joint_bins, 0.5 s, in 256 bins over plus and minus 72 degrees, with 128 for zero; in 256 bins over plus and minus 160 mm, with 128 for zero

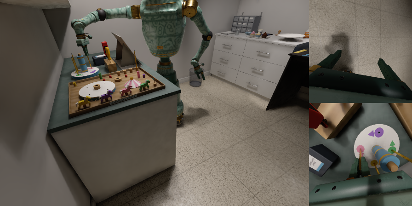R joints 101 68 -108 70 -111 93 -131, 490 -539 952, -1 0 -100, 97 25 0, 7. L joints -30 34 -61 65 -24 -63 62, -124 393 538, 8 46 -89, 84 45 31, 110. Torso joints 337. Base. Camera 1450 408 1233, -78 -30 -55, -32 94 -6

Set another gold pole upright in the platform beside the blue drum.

124 127 129 127 130 124 129 12 128 128 128 128 128 128 128 255 128 128 128 128
